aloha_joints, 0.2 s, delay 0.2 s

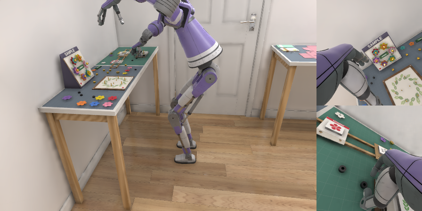R joints 79 70 -84 128 19 -70 90, 442 -259 815, 4 -1 -100, 97 -26 4, 18, tips 17 24 107, 17 71 108, 7 44 74, -10 40 66. L joints 44 106 16 124 100 -78 38, 399 325 1180, 0 0 -100, -100 0 0, 96, tips 15 12 123, 21 -106 124, 4 -106 125, -13 -107 122. Torso joints 414. Base. Camera -70 1551 1346, 17 -86 -48, -99 -16 -5
[0.775, 1.850, 0.282, 2.159, 1.748, -1.360, 0.656, 1.00, 0.015, 0.012, 0.123, 0.021, -0.106, 0.124, 0.004, -0.106, 0.125, -0.013, -0.107, 0.122, 1.373, 1.216, -1.461, 2.236, 0.332, -1.219, 1.564, 0.19, 0.017, 0.024, 0.107, 0.017, 0.071, 0.108, 0.007, 0.044, 0.074, -0.010, 0.040, 0.066, 0.414, 0.000, 0.000, 0.000]

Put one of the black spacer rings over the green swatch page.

[0.776, 1.853, 0.285, 2.157, 1.752, -1.361, 0.655, 1.00, 0.015, 0.012, 0.123, 0.021, -0.106, 0.124, 0.004, -0.106, 0.125, -0.013, -0.107, 0.122, 1.399, 1.196, -1.511, 2.218, 0.310, -1.213, 1.592, 0.15, 0.017, 0.025, 0.107, 0.017, 0.066, 0.107, 0.007, 0.044, 0.073, -0.010, 0.040, 0.066, 0.413, 0.000, 0.000, 0.000]
